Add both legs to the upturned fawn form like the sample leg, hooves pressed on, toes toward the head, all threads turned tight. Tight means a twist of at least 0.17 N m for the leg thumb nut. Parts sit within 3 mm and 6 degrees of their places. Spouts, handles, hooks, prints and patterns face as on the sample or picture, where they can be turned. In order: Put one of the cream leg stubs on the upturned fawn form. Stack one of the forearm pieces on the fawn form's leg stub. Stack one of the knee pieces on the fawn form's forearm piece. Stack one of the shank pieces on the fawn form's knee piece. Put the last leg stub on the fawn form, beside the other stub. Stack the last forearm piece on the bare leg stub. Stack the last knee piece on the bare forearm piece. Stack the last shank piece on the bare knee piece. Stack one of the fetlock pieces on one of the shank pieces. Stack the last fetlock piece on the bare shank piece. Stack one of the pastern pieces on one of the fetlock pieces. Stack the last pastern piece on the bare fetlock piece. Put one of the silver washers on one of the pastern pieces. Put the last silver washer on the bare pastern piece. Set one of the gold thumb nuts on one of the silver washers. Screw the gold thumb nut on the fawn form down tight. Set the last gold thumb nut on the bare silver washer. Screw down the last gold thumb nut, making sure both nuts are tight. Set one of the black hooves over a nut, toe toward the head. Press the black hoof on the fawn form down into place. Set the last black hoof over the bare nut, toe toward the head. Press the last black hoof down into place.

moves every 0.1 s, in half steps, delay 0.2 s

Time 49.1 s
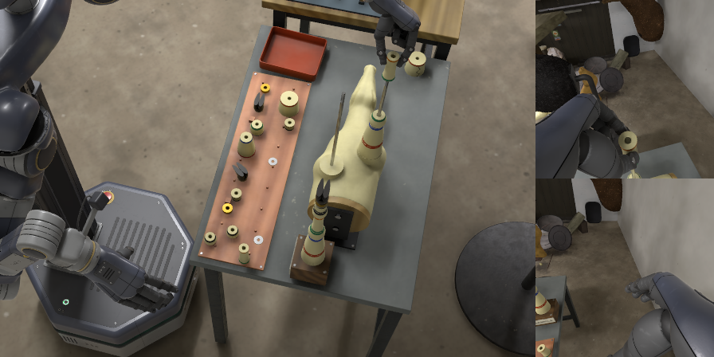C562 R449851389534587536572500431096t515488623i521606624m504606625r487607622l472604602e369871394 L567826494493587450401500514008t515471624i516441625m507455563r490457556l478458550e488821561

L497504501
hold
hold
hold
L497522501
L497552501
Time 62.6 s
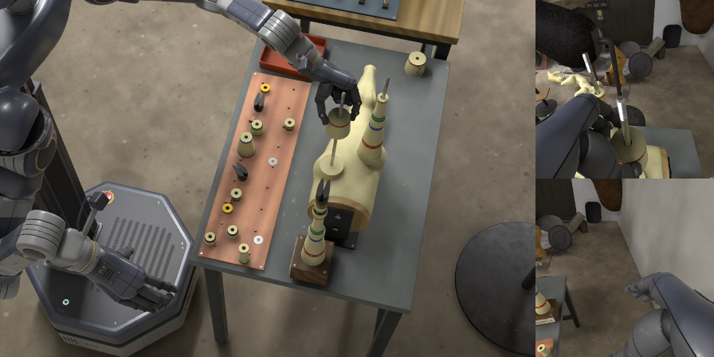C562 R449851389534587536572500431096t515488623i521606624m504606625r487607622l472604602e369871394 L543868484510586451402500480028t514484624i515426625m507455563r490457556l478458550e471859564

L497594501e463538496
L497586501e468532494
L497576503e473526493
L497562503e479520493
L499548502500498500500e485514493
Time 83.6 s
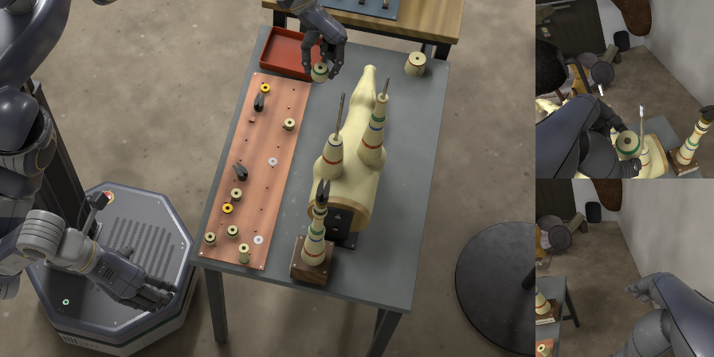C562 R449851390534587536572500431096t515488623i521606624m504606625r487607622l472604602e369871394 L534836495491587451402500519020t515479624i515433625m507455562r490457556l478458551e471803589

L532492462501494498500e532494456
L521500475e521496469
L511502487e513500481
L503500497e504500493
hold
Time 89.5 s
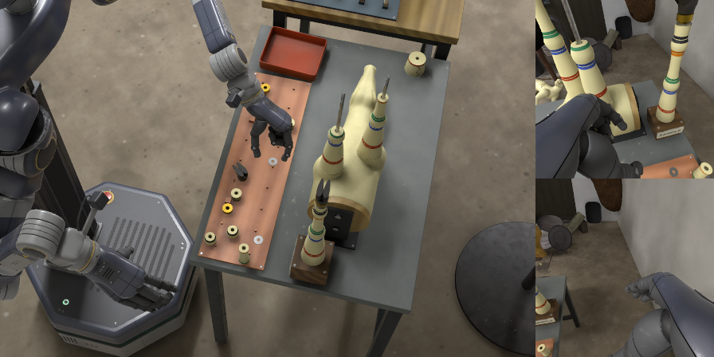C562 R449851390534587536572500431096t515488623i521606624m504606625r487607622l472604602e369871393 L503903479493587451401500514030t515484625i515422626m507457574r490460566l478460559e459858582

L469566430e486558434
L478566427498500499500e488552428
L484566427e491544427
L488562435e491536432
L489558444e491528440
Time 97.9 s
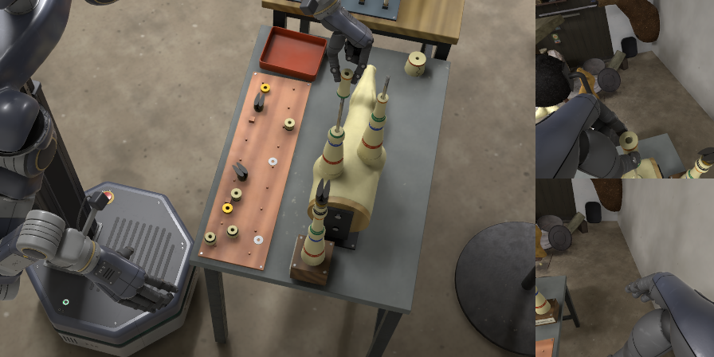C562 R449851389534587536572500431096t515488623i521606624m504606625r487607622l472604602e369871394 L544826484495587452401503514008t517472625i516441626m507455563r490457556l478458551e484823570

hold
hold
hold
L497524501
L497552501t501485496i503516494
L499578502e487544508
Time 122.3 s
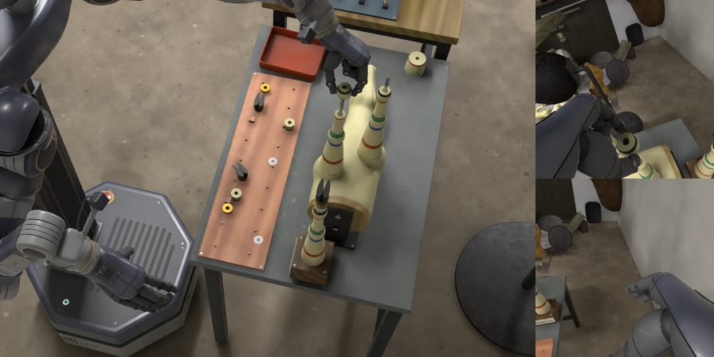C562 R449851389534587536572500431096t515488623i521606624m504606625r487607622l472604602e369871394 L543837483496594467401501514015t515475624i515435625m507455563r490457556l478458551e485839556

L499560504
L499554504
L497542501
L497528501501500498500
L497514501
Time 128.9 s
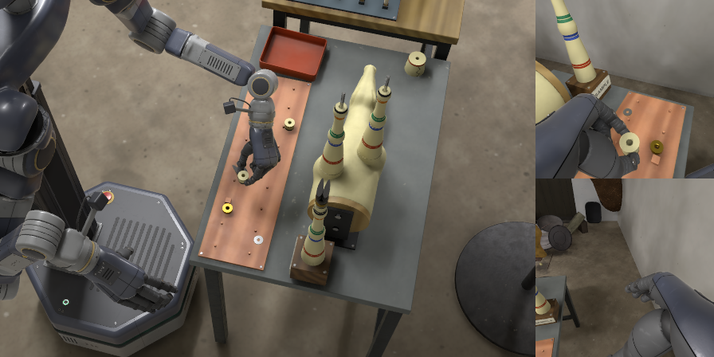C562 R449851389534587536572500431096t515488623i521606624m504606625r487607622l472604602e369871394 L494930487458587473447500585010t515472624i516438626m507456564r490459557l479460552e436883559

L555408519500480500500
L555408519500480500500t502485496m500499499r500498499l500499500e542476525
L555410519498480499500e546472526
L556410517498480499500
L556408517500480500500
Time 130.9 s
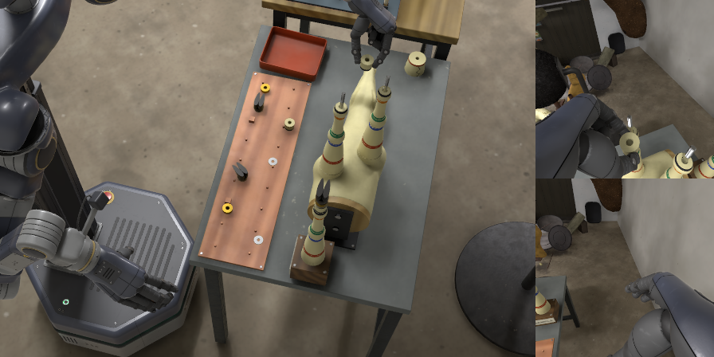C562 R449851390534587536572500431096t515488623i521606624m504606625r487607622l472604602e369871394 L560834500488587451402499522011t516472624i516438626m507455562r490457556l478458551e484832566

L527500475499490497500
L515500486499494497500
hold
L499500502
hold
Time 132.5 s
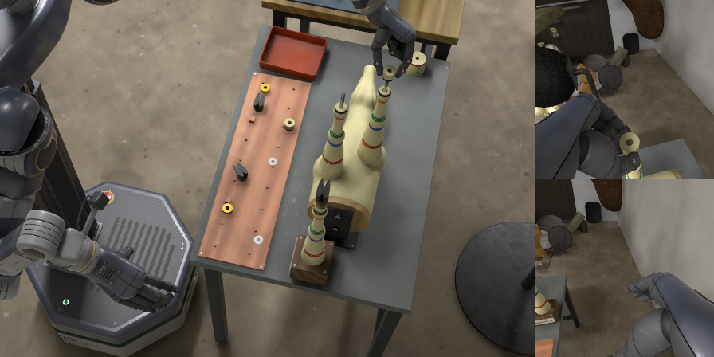C562 R449851389534587536572500431096t515488623i521606624m504606625r487607622l472604602e369871394 L567836495492586450401500514011t516472624i516438626m507455562r490457556l478458551e486831560

L497518501
L497538501
L497546501
L497542501
L497532501
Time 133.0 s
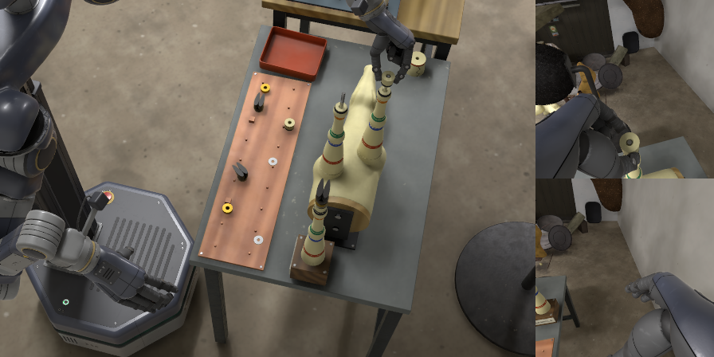C562 R449851389534587536572500431096t515488623i521606624m504606625r487607622l472604602e369871394 L567842495492586450401499514011t516472624i516438626m507455562r490457556l478458551e485834561

L497518501
hold
L497500501
hold
hold
hold
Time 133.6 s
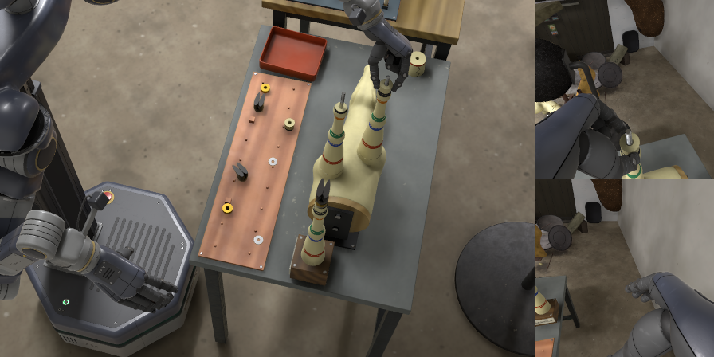C562 R449851389534587536572500431096t515488623i521606624m504606625r487607622l472604602e369871394 L567848495492586450401500514011t516472624i516438626m507455562r490457556l478458551e484838561

L497500503t502490498i501510497
Lt500497499i500503499
L499500504t500501500i500499500
L499500508t499502500i500498500
L500498525t499503500i500497500
L500500542t500504500i500495500m500500501e492498523
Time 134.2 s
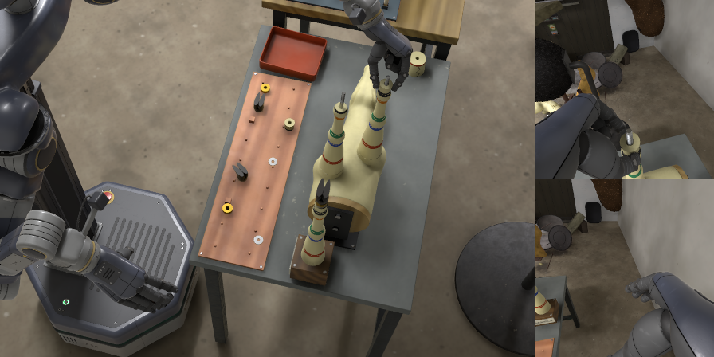C562 R449851389534587536572500431096t515488623i521606624m504606625r487607622l472604602e369871394 L567848496492586450401500515014t516474624i516436626m507455562r490457556l478458551e484839561

L491522558501506498500t500510500i500488500m500501505r500501502l500500503
L478548564501514498500t500507500m500501506r500502506l501502505
L469570555503518499500t499504500m500500506r500502504l501503506
L463582540503520497500m500500506r500502506l501501503
L459588533505522497500m500501505r500501505l500500502
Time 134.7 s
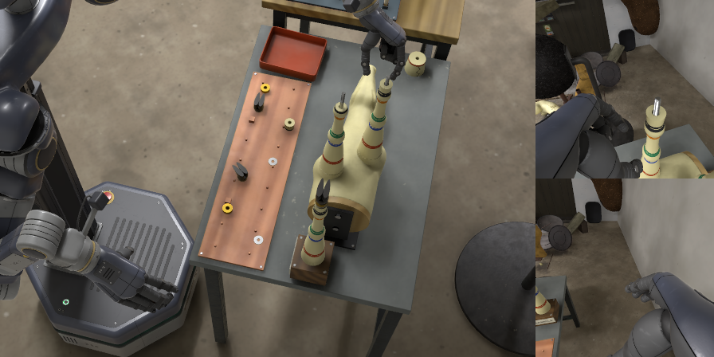C562 R449851390534587536572500431096t515488623i521606624m504606625r487607622l472604602e369871394 L564855509490587451402500521027t516483624i516425626m507456567r490458559l478459555e480843567

L457588532505522497500m500501504r500501505l500500502e461544516
L459588533505522497500i499500500r500500502
L459588535503520497500r500500501
L459588535505520497500l501500501
L459586533505522497500
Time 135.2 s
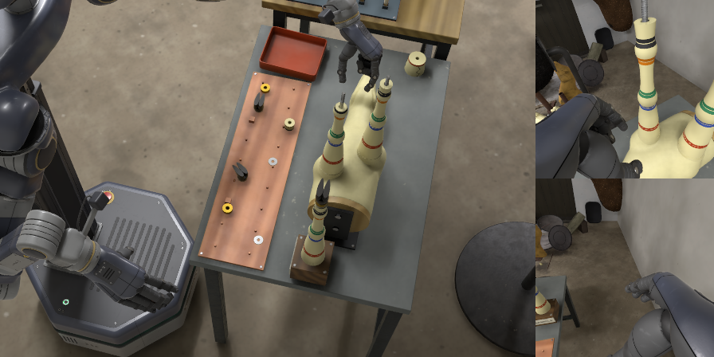C562 R449851389534587536572500431096t515488623i521606624m504606625r487607622l472604602e369871394 L552883519483589458409502542028t515483624i515423626m507456574r490460565l478460559e466859572

L459588533505522497500
L459588535505520497500e471524505
L459588535505522497500
L459588535505522497500
L459586533503520497500
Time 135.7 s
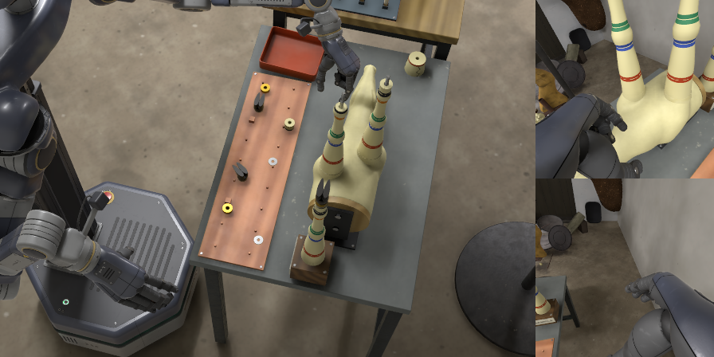C562 R449851389534587536572500431096t515488623i521606624m504606625r487607622l472604602e369871394 L542905528478591466418502558028t515483624i515423626m507456574r490460566l479460559e459866573

L459586533503520497500
L457588532505522497500
L459586533505522497500
L463580528505518497500
L467572523505516497500e504498495
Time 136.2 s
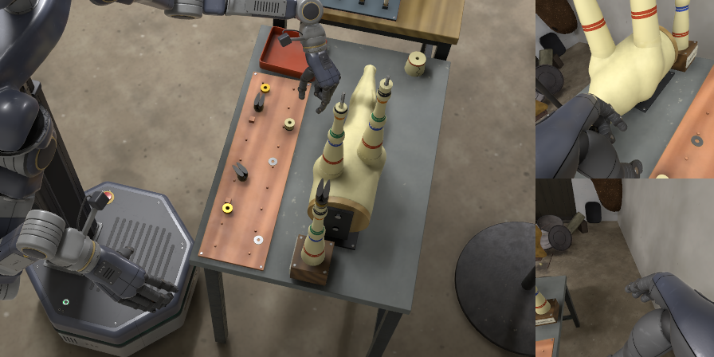C562 R449851389534587536572500431096t515488623i521606624m504606625r487607622l472604602e369871394 L530932538473593475433501574028t515483624i515423626m507456574r490460566l479460559e453871571

L474560514503512497500
L482548504
L488534498
L492518497
L496506499
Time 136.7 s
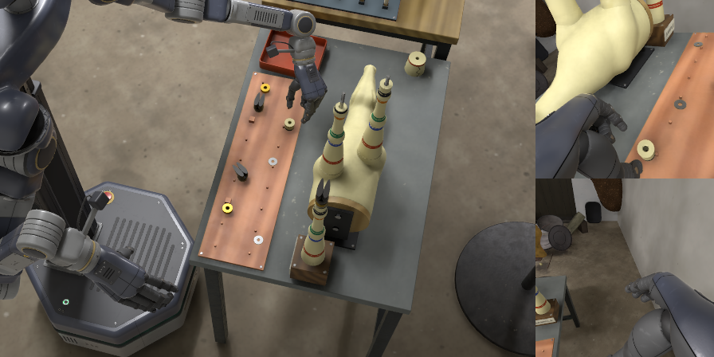C562 R449851390534587536572500431096t515488623i521606624m504606625r487607622l472604602e369871394 L524948541473594479440500580028t515483624i515423626m507456574r490460566l479460559e454871568

hold
hold
L495512496t500496500i500505500
L490524492500502500500t500495500i500506500
L486530491t500495500i500507500
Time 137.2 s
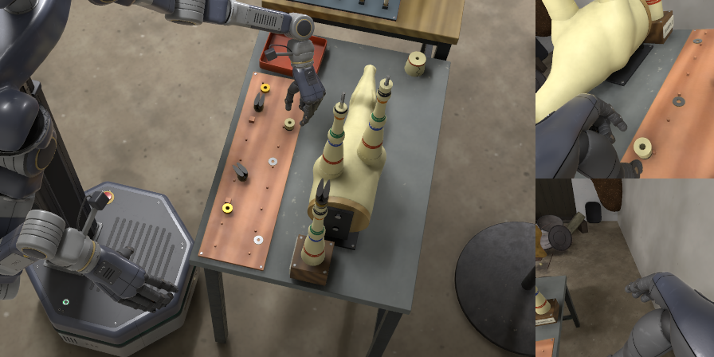C562 R449851390534587536572500431096t515488623i521606624m504606625r487607622l472604602e369871394 L524949541473594479439500580028t515483624i515423626m507456574r490460566l479460559e454872568

L486528491t500496500i500507500
L487522494t500496500i500507500
L492512497t500496500i501507500
L496504499t500496500i501507500
L498500499t500496500i501507500
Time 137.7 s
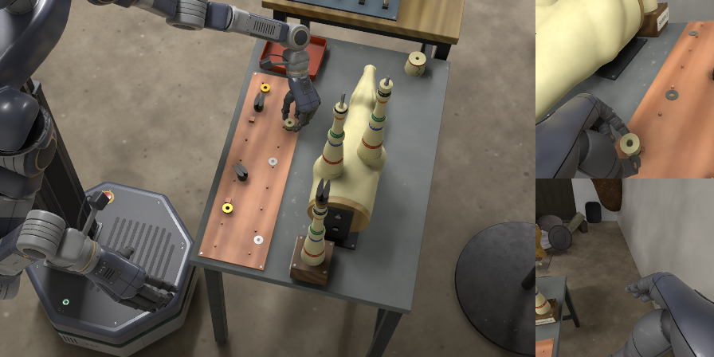C562 R449851389534587536572500431096t515488623i521606624m504606625r487607622l472604602e369871394 L521957539473594479440500580016t515476624i515434626m507456574r490460566l479460559e455872565

Lt500498500i500504499
Lt500492498i501508497m500500499r500500499l500500499
Lt501487496i502513495m500500497r500500497l500500497
Lt501485496i502514495
Lt501484496i502515495m500500497r500500497
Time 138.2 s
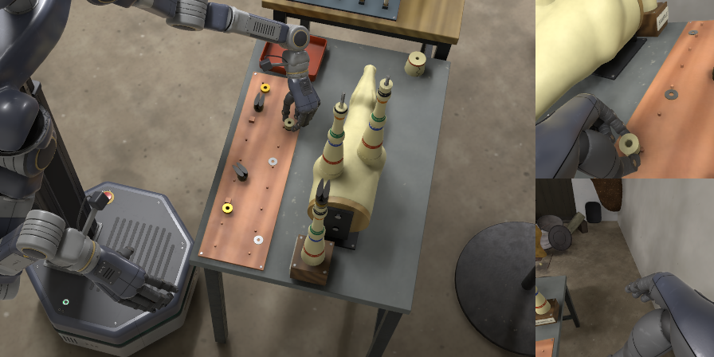C562 R449851389534587536572500431096t515488623i521606624m504606625r487607622l472604602e369871394 L521957538473594479440500580011t515474624i515439625m507456573r490460565l479460558e455872565

Lm500500497r500500497l501499498
L498494499m500500497l501499498
L498474499t502485496m500500497r500500497l501499498
L500448500m500500497r500500497l500500498
L501418496500496500500
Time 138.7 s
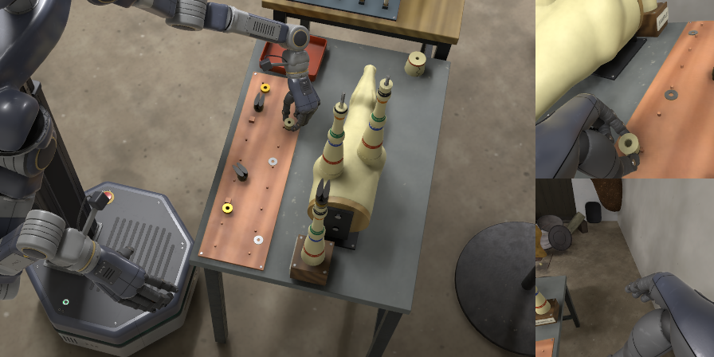C562 R449851389534587536572500431096t515488623i521606624m504606625r487607622l472604602e369871394 L521955538473594479440500580011t515473624i515439625m507456568r490460561l479459555e454873566

L502400488500492500500m500500497r500499497l500500498e461508527
L506394477500490500500e471502522
L511396468499486502500e483502513
L514398465499482502500m500499498r500499499l500499499e491502508
L515398463500482500500e500498506
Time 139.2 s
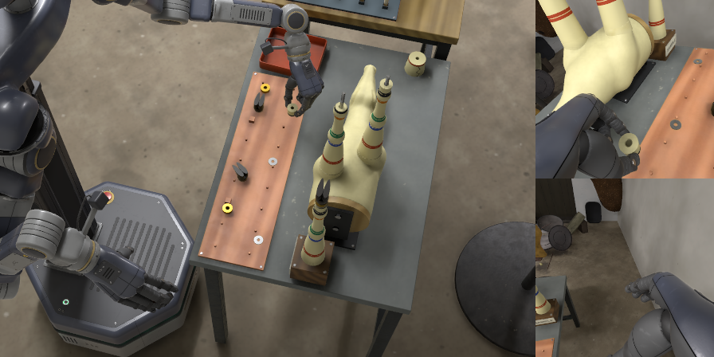C562 R449851390534587536572500431096t515488623i521606624m504606625r487607622l472604602e369871394 L522929534474594478434500575011t515473624i515439625m507456564r490459557l479459552e444875571

L513398462500482500500e506492506
L513398462498482499500r499498499e515488507
L513398462497482501500
L514400465499482502500
L515400463500482500500
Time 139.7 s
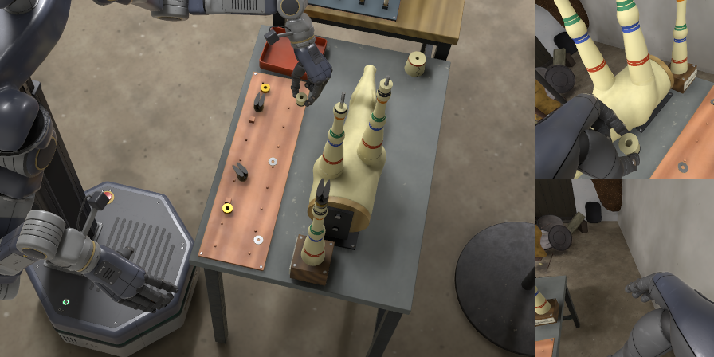C562 R449851389534587536572500431096t515488623i521606624m504606625r487607622l472604602e369871394 L526904524479594474423500564011t515473624i515439625m507455563r490458556l478458551e445874573

L513398462498480499500
L513398462498480499500e546464507
L512398464500482500500e552456507
L512398464500482500500e557452500
L513400462499482502500e559448495
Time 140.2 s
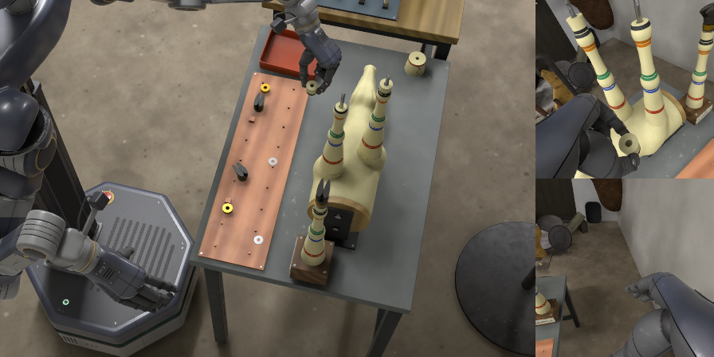C562 R449851389534587536572500431096t515488623i521606624m504606625r487607622l472604602e369871394 L531873513484594470412500547011t515473624i515439625m507455563r490457556l478458551e459864575

L513400462497482501500e561442489
L513400462498482499500e558436484
L513400462500480500500e558432477
L514404458500480500500e556428471
L520422448500482500500
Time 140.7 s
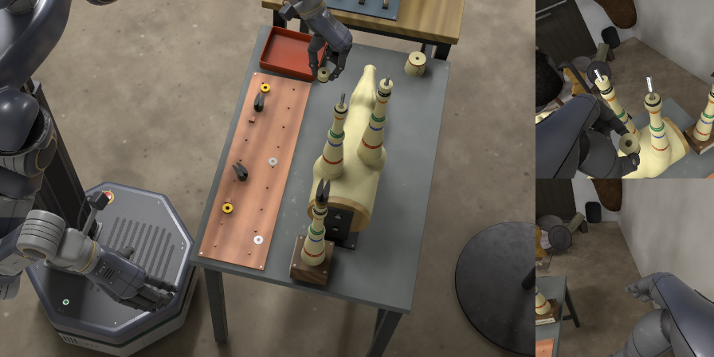C562 R449851389534587536572500431096t515488623i521606624m504606625r487607622l472604602e369871394 L536846502489594468405500531011t515473624i515439625m507455563r490457556l478458551e475848571

L523444438500482500500
L522470440500484500500
L517490449499488497500
L512498466499492497500
L506500481
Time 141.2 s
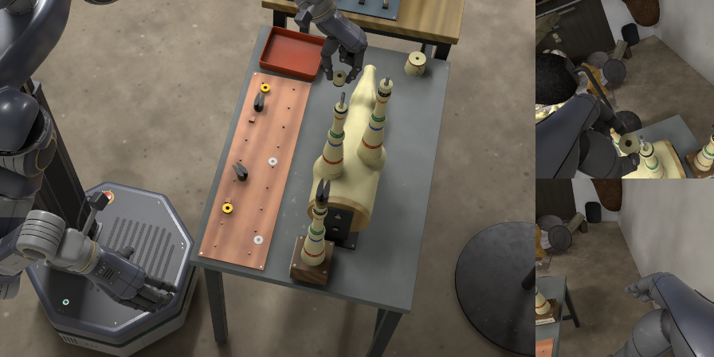C562 R449851389534587536572500431096t515488623i521606624m504606625r487607622l472604602e369871394 L542833486494594466401500516011t515473624i515439625m507455563r490457556l478458551e485835559

hold
hold
hold
hold
L497500501
L499504502
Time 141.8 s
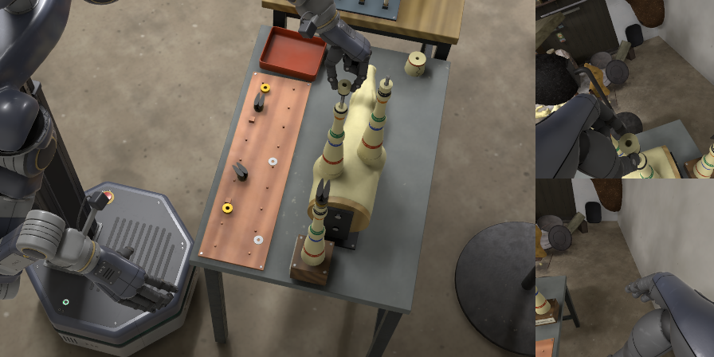C562 R449851389534587536572500431096t515488623i521606624m504606625r487607622l472604602e369871394 L543833484495594466401500514011t515473624i515439625m507455563r490457556l478458551e486834557

L499506502498500499500
L499508504
L499510504
L499510504
L499508502
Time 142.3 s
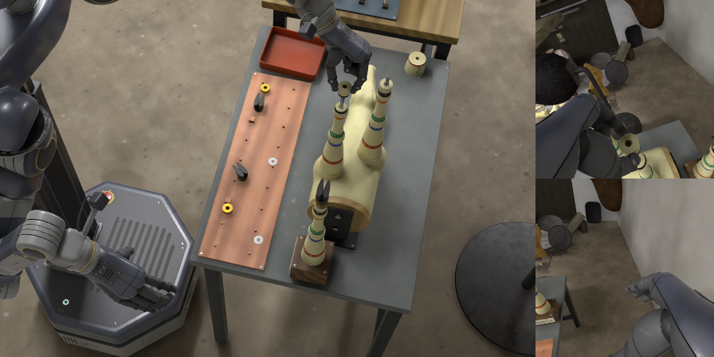C562 R449851389534587536572500431096t515488623i521606624m504606625r487607622l472604602e369871394 L544835484496594465401501515011t515473624i515439625m507455563r490457556l478458551e486836558

L497504501
hold
hold
hold
L499518502
L499538502e490522509
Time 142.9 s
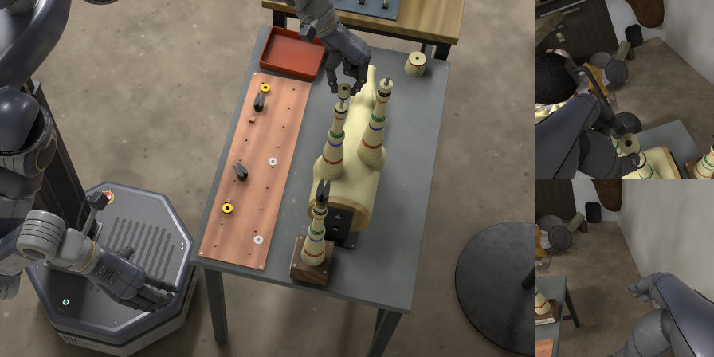C562 R449851389534587536572500431096t515488623i521606624m504606625r487607622l472604602e369871394 L544836484496594465401501515011t515473624i515439625m507455563r490457556l478458551e485837558

L497546501
L497542501
L497532501
L497518503
L497506501
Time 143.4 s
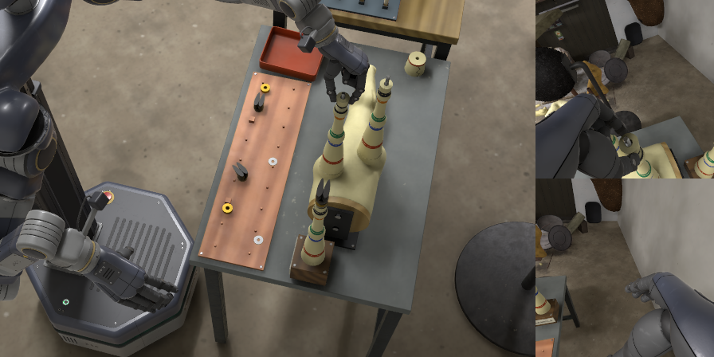C562 R449851389534587536572500431096t515488623i521606624m504606625r487607622l472604602e369871394 L544846484495594465401501515011t515473624i515439625m507455563r490457556l478458551e483842559

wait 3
Lt501486497i502511497
Lt500497500i500497501m499500501r500500501
Lt500516503i499476503m499501505r500501502l500501501
Lt499533500i498467500m500503506r500501503l500500503
Lt500537498i499470499m500503507r500501505l500501504
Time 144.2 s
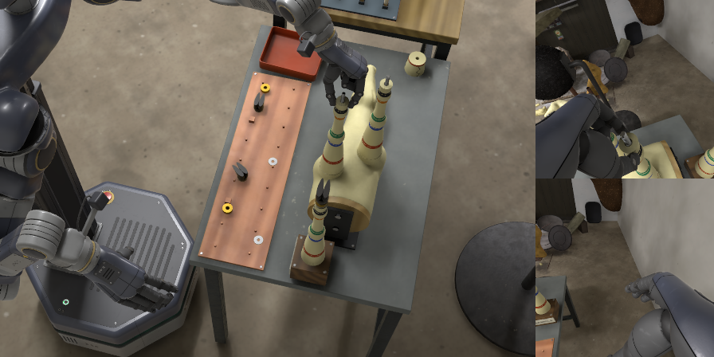C562 R449851389534587536572500431096t515488623i521606624m504606625r487607622l472604602e369871394 L543848484495594465401501515017t515475625i515432628m506455564r490457557l478458551e482844560

Li501482496m500500507r500501504l501502506
Li501485496r501503504l501502505
Lr500502504
Lr500501503
L499498510t500490501i500511501r500499503l500500501
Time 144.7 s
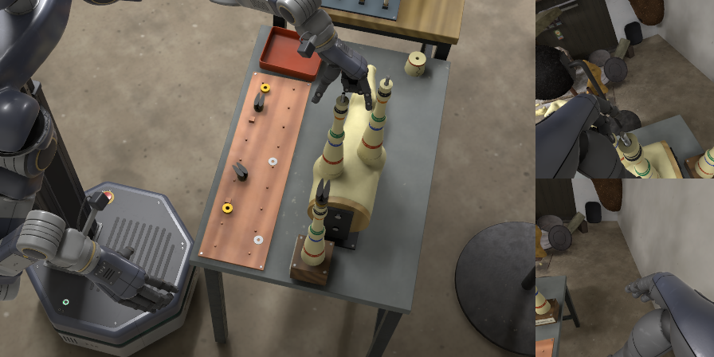C562 R449851389534587536572500431096t515488623i521606624m504606625r487607622l472604602e369871394 L544848484496594465401501515071t515512623i515396624m506457574r490461563l479461558e482844559

L502498530t500484501i500517498
L499504548t500485498i500516496
L485530556503504499500t500489493i501513486
L469560555505506497500t500488485i501512485e456544542
L457578540507508498500t500490485i501510488
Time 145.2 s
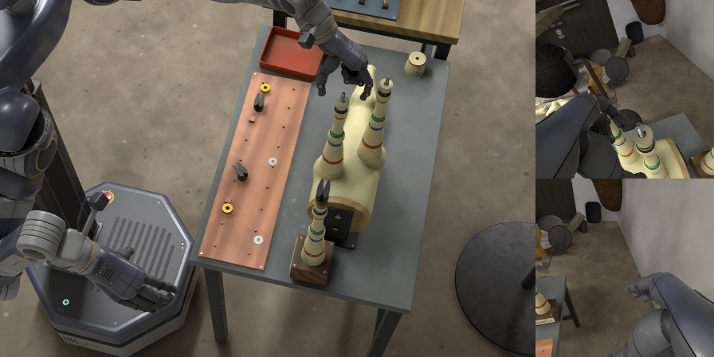C562 R449851389534587536572500431096t515488623i521606624m504606625r487607622l472604602e369871394 L543849491496594466401501515046t515496623i515413621m506456574r490460566l478461559e480846563

L453586526509508499500t501488489i500503495
L451590519510508497500t501495495i501503499
L451590519510510497500i500503500
L451590519510510497500i500501500e432550513
L453590520509508499500t500497499i500503499m500500499r500500499l501500499
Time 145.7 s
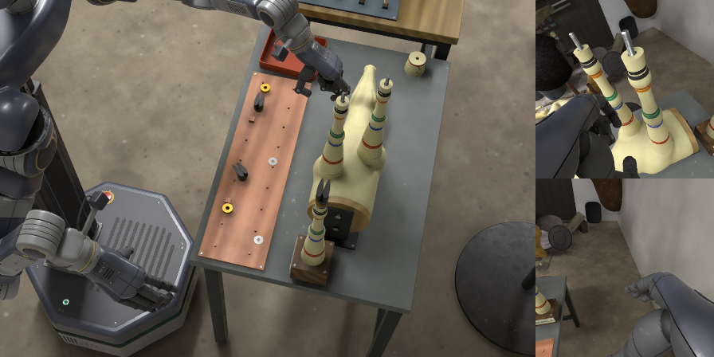C562 R449851389534587536572500431096t515488623i521606624m504606625r487607622l472604602e369871394 L532872500496596473403502522025t516481607i516425607m506456574r490460566l478461559e465861571

L458592519509508499500t500498500i500500501m500500501r499500500l501500500
L462594519510510497500t500498500i501503500m500500499r500500499
L465594518510510497500t500502500i500500501m500500501r500500501e425538490
L466596518510508497500t500499500i500502499r501500500e430532489
L471598518511508498500t500500501i500499500r500500501e434528484
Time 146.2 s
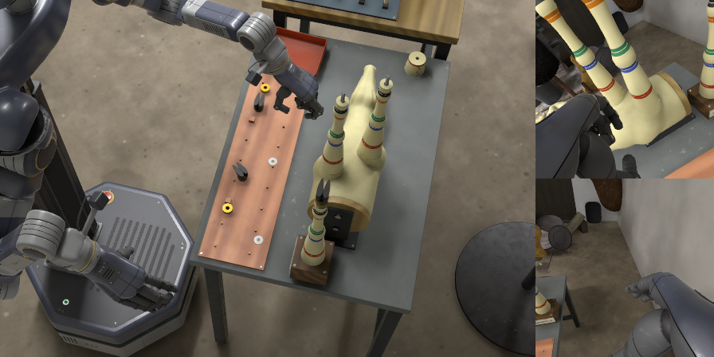C562 R449851389534587536572500431096t515488623i521606624m504606625r487607622l472604602e369871394 L520901506496598483405502532022t517479606i517428608m506456574r490460566l479461559e440877571

L475600517511510498500t500499500i500499500e441524480
L478600516510510497500r499500500e449516481
L480600514510510497500
L482600515510510497500
L483598513510508497500
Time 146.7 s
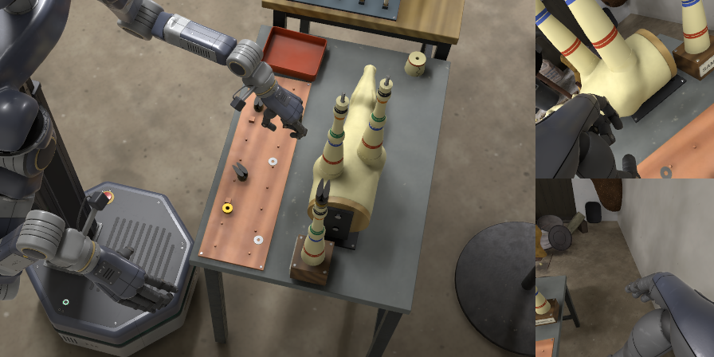C562 R449851389534587536572500431096t515488623i521606624m504606625r487607622l472604602e369871394 L513929510498600493409501540022t517479606i517427608m506456575r490460566l479461559e424883566

L485590512510508497500
L487580508507508498500
L489564502
L491548497503502499500
L493530496
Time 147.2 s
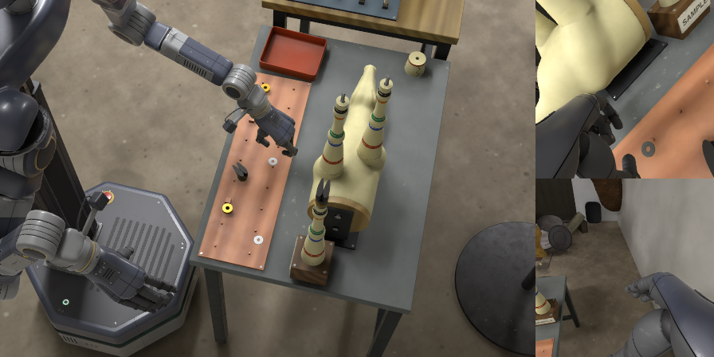C562 R449851389534587536572500431096t515488623i521606624m504606625r487607622l472604602e369871394 L510952513499600499412500547022t517479606i517427608m506456575r490460566l479461559e421884564

L495516496
hold
L500500500
hold
hold
